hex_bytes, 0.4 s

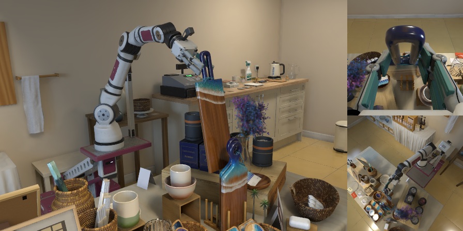R 106 74 1074, 55 53 -65, -77 2 -64, 46. Camera 649, -1 23 97, 100 3 0

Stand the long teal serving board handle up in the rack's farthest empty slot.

5527FBA17800800800B1D
